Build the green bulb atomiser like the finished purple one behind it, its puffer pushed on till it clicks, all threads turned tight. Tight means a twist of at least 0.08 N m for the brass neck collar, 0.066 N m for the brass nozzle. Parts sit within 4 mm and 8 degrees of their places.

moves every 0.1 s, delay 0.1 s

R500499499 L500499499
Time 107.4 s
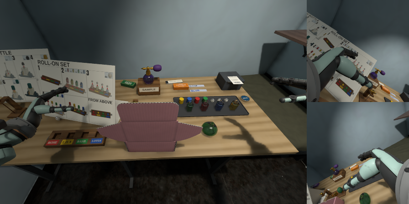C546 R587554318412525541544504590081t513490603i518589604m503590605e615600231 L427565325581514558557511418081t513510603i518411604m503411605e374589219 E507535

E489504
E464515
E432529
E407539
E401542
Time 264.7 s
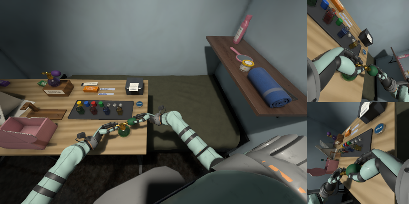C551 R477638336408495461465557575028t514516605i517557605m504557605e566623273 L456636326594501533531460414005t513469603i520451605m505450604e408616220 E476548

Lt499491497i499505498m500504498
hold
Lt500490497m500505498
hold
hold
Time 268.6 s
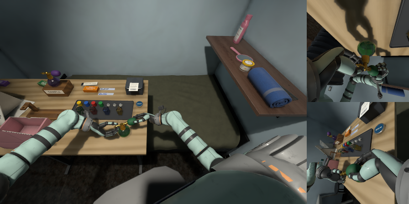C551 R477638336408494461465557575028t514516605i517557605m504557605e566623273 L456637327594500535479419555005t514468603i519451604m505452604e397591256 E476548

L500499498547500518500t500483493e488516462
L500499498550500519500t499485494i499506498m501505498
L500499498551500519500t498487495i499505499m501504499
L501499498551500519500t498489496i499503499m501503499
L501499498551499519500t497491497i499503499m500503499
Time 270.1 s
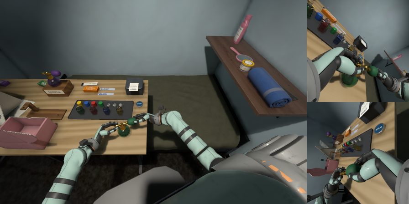C551 R477638336408494461465557575028t514516605i517557605m504557605e566623273 L456637327594501535534476409006t513469604i520450605m505452604e419621218 E476548

L500498499501500500500t500498500i500501500m500501500
Lt500500499i500500499m500500499
L500499499501500500500t500501500i500499500m500499500
L500499499500500500500t500501500i500498500m500498500
L501498499488500496500t500502500i500497500m500497500e470488505
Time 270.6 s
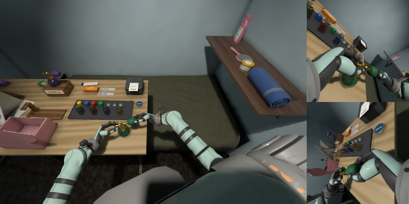C551 R477638336408494461465557575028t514516605i517557605m504557605e565623273 L456637326594500535534477409008t513470604i520448605m505451605e420621217 E476548

L501498499473500490500
L499498499464500486500i500499500
L498498500458500483500i500501500
L499498500452500482500t500502500i500501500m500499500
L501498500450500481500t500503500m500498500
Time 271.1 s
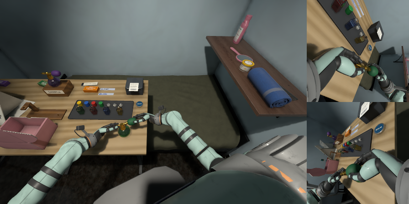C551 R477638336408494461465557575028t514516605i517557605m504557605e566623273 L456637327594499535521423440012t513472604i520447605m505448605e399610226 E476548

L500498500449501481500t500503501i500499501m500498501
L500498500449501481500
L500497500450501481500i500499500
L501497500450502481500
L501497500453502482500
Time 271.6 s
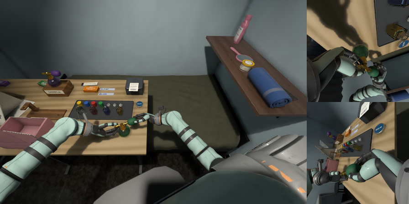C551 R477638336408494461465557575028t514516605i517557605m504557605e566623273 L455637327593500536488406531017t512475605i520446605m505446605e393595246 E476548

L501496500471501488500
hold
hold
hold
hold
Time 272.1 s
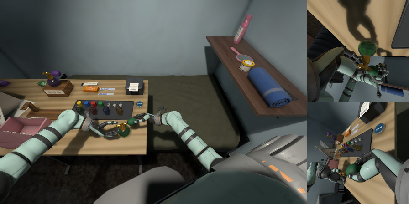C551 R477638336408494461465557575028t514516605i517557605m504557605e566623273 L455637327594499535476424561017t512475605i520446605m505446605e397592257 E476548

Lt500496500i500502500m500503500
L501498499501501501500i500504500m500505500
Lt500498500i500503500m500502500
L500499499501500501500t501490497i499504499m500504498
Lt500499500i500502500m500501500
L500498499504500501500t501494498i500502499m500503499
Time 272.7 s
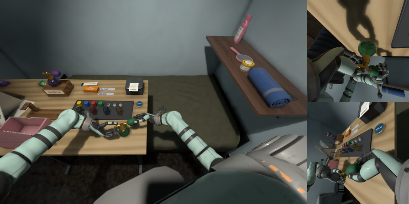C551 R477638336408494461465557575028t514516605i517557605m504557605e566623273 L456637327594500535478423560009t513471604i520449605m505449605e397591257 E476548

L501498498521500508500t501490496i499505498m500505498
L501499498538500515500t501486495i499506498m500506497
L500499498547500518500t501489496i499504499m500505498
L500499498550500519500t500488496i499504499m500505498e495522459
L500499498551500519500
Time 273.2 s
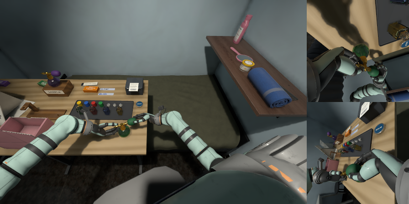C551 R477638336408494461465557575028t514516605i517557605m504557605e566623273 L456637327594501535494402517005t514469604i520451604m505452604e392595246 E476548

L500499498551500519500t499489496m500504498
L501499498551500519500t499491497i500503499m500503499
L501499498550500518500t498492497m500502499
L501499498545499516500t498494498i500502499e531528472
L501499499540499514500t498495498e554536473
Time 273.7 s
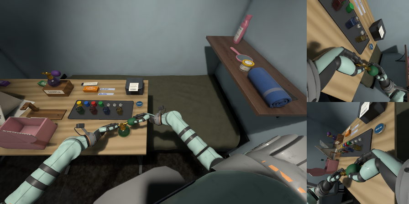C551 R477638336408494461465557575028t514516605i517557605m504557605e566623273 L456637326594501533525433430005t514469604i520450605m505451605e398609226 E476548

L500500499532499512500t499496499e565535479
L500500498518498506500t499494498
Lt499492497i499504499m500504498
hold
hold
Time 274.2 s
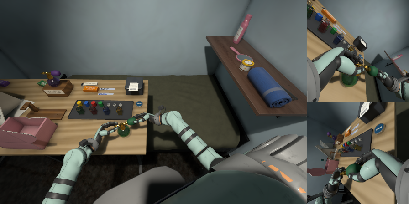C551 R477638336408494461465557575028t514516605i517557605m504558605e565623273 L456637326594501535534476409006t513469604i520450605m505451605e418621217 E476548

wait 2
Lt500491497
Lt500493498m500503499
L499498499t499495498i499503499
hold
Lm500503499
Lt499496499i500502499m500502499
Lt500498500i500501500m500501500
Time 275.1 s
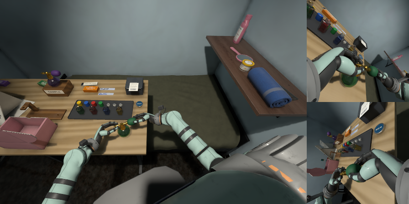C551 R477638336408494461465557575028t514516605i517557605m504557605e566623273 L456637326594500535534476409006t513469604i520450605m505451605e419621217 E476548

L500499499501500500500t500501500i500499500m500499500
hold
Lt500502500i500498500m500498500
L500498499488500496500t500502500i500498500m500497500e469487506
L501498499473501490500i500498500
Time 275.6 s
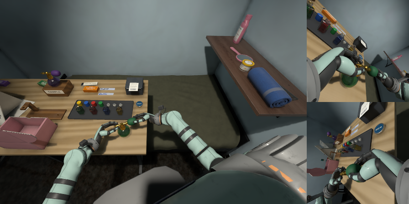C551 R477638336408494461465557575028t514516605i517557605m504557605e565623273 L456637326594500535534474410010t513471604i520448605m505449605e419621217 E476548

L499498499464501486500i500499500
L498498499457500484500
L499498500452500483500t500502500m500499500
L500499500450500482500
L500499500449500482500t500502500i500499500
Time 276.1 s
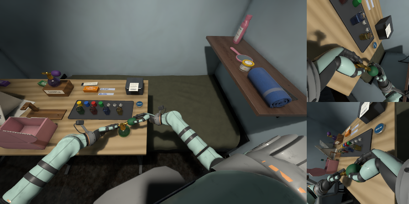C551 R477638336408494461465557575028t514516605i517557605m504557605e566623273 L456637327594500535516412456014t513473604i520447605m505447605e395606229 E476548

L500498500449501481500
L500497500450501481500t500501500
L501497500450502481500
L501497500453502482500
L501496500471501489500
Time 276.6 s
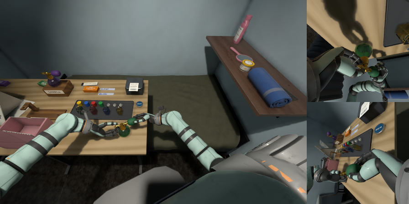C551 R477638336408494461465557575028t514516605i517557605m504557605e566623273 L455637327594500535482414548016t513475604i520446605m505446605e394593251 E476548

L501496499491501496500
hold
hold
hold
L501499500t500499500i500502500m500502500
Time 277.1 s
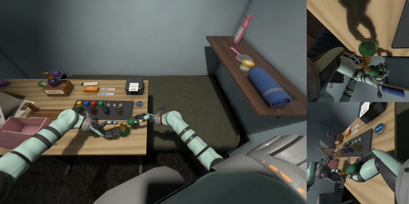C551 R477638336408494461465557575028t514516605i517557605m504557605e566623273 L455637327594500535477424561016t513475604i520446605m505446605e397591257 E476548

L502500500t500497500i500504500m500504500
L501499500501500500500
L501499499501500501500t500501500i500499500m500499500
L500499499501500501500t501491497i499504498m500504498
L500498499505500502500t502479492i498510496m500510495
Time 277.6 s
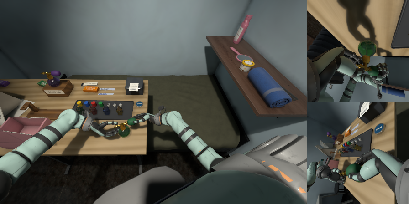C551 R477638336408494461465557575028t514516605i517557605m504557605e566623273 L456637327594500534478424561012t513473604i520449605m505449605e398591257 E476548

L500498498521500508500t504468484i497516494m499516492
L501499498538500514500t505465478i497518492m499518490
L500499498547500518500t505467480i497517492m499515492e488517462
L500499497549500519500t503471483i498515493m500512494
L500500497550500519500t501477488i496509496m501509495
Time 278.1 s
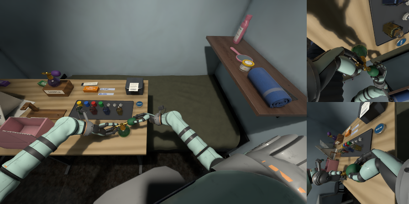C551 R477638336408494461465556575028t514516605i517557605m504557605e566623273 L456636327594501534498400507000t517464602i522458602m504455603e392595247 E476548

L499502498550500519500t497487494i497498501m501505497
L499503498550499519500t495496498i498498501m501501499
L499503498550499518500t494499500i498502500m501501500e525531463
L499503499545500516500t493502502i498502500m501499501e532529470
L499503500540499515500t494504502i498502500m501499501e553535474
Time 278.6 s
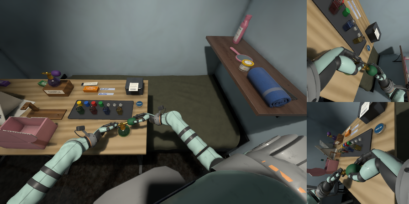C551 R477638336408495461465556575028t515516605i517556605m504557605e565623273 L456636327594500534527440425000t519461601i521453605m504457603e398609226 E476548

L499503500532498513500t495504502i498501500m501497502e565534479
L499502499517498507500t497503501
Lt498503501
Lt499503501i498503499m501494502
Lt499505501i498503499m501492502
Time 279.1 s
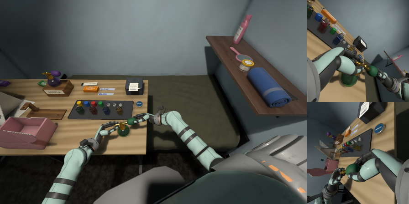C551 R477638336408495461465557575028t515516605i517557605m504557605e565623273 L456637327594501535535476409001t513467603i522448606m504458603e418621218 E476548

Lm501490503
Lm501492502
Li499503499
Lt500501500i499501499
Lt500504501i499498499m500498500
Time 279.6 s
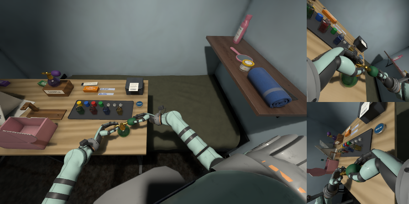C551 R477638336408494461465557575028t514516605i517557605m504557605e566623273 L456637327593501536535476409010t512471604i520450606m506447606e418621217 E476548

L500499499501500500500t500504500i499496499
hold
L501499499501500500500i500498500
L501499499501500501500i501499501
L500498499501500501500
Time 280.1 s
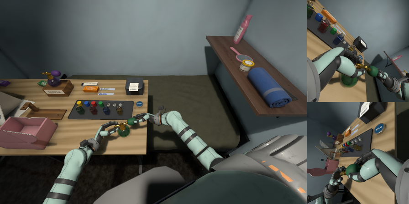C551 R477638336408495461465557575028t514516605i517557605m504557605e566623273 L456637327594500535535477409017t512475604i519446605m506446606e419621217 E476548

hold
L500499499501500500500
L501499500490500496500
L501498500474501490500e443474515
L500497499465501486500
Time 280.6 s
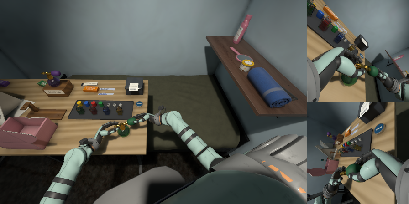C551 R477638336408494461465557575028t514516605i517557605m504557605e565623273 L456637327594500535533466412017t512475604i520446605m506446606e416620218 E476548

L498498499459500484500
L499498499453500483500
L500498500450500482500
L500498500449500482500
L500498500449501481500
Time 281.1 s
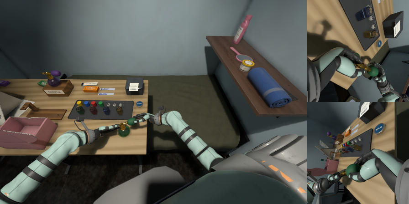C551 R477638336408495461465557575028t514516605i517557605m504557605e566623273 L456637327593499536511405470017t512475604i520446605m506446606e393603233 E476548

L500498500449502481500
L501497500450502481500
L501496500452501481500
L501496500467501487500
hold
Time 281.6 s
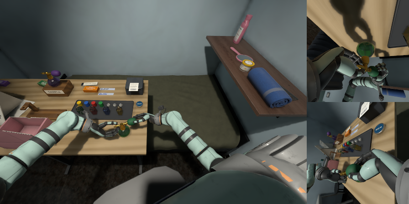C551 R477638336408495461465557575028t514516605i517557605m504557605e566623272 L455637327593500536478421557017t512475604i520446605m506446606e395592254 E476548

L502497499498501499500
hold
Lt500499500i500502500m500503499
L500499499i500501500m500502499
L500499499501501500500t502486496i499507498m499508497
Lt500497500i500503500m500503500
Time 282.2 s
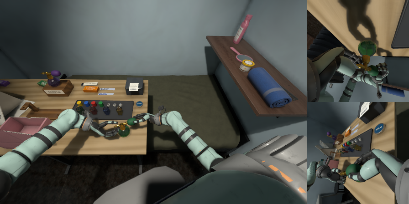C551 R477638336408495461465557575028t514516605i517557605m504557605e566623273 L456637327594500535477424561015t512475604i520447605m506447605e398591258 E476548

L500498499501500501500t501491498i499505499m500504499
Lt502479491i498511496m499509496
L501498498503500501500t504469483i497516493m499514492
L501499498517500506500t503474486i498514494m499512493
L500499498535500513500t503477489m500510495e486511471
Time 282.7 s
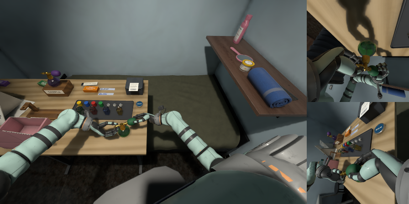C551 R477638336408494461465557575028t514516605i517556605m504557605e566623273 L456637327594500534478423559004t513468603i519451605m505452604e397591257 E476548

L500499498546500517500t502480491i499512495m499508496
L500499498550500518500t502484493i499510496m500506497
L500499498551500519500t501487495i499507498m500504499
L501499498551500519500t501491497i499505499m500502500
L501499499551499518500t500493498i499504499m500501500
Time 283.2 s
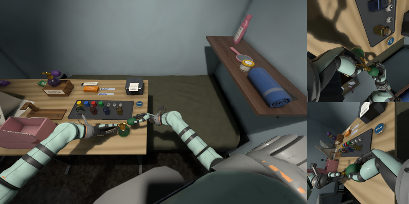C551 R477638336408495461465556575028t514516605i517556605m504557605e566623273 L456637327594501534507402483004t513469603i520451605m505453604e392599239 E476548

L501498499551499518500t500495499i499504499m500501500
L501498498547500517500t499497499i500503499m500499500e533531469
L502499499542500515500t499498499i500502499e554537472
L501500499535498512500t499500499m500499500e568536478
L500500498521498507500t500499499
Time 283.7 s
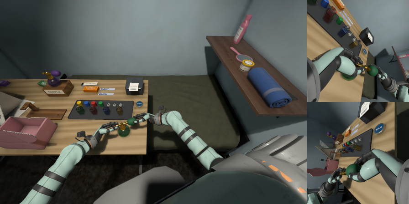C551 R477638336408494461465557575028t514516605i517556605m504557605e566623273 L456637327595501533530458414007t513470604i520450605m505451605e408616221 E476548

Lt500494498i499504499m500502499
Lt501488496i499507498m500505498
Lt502481493i498510496m500508496
Li498511496
Lt501485494i498509496m500506497
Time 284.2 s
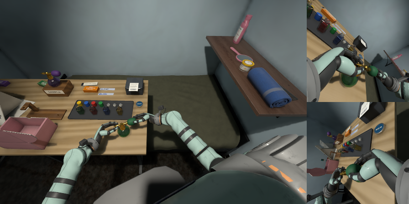C551 R477638336408494461465557575028t514516605i517556605m504557605e566623273 L456637327594501534533476409004t513468603i520451605m505452604e419621218 E476548

Lt500494498i499504499m500503499
L500498499501500500500t500501500i500499500m499500500
Lt500501500i500499500m500499500
Lt500502500i500498500m500498500
L501499500489500496500t500502500i500498500m500498500
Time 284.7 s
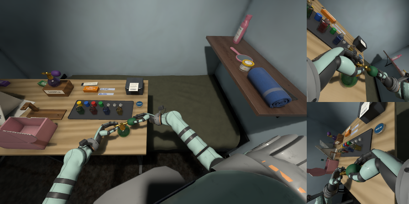C551 R477638336408494461465557575028t514516605i517557605m504557605e566623273 L456637327594500534533476409007t513470604i520449605m505451604e420621218 E476548

L501498500473500490500m500498500e446476514
L500497499464500486500
L498498499457500484500t500499500
L499498500452500483500t500499500
L500498500450500482500
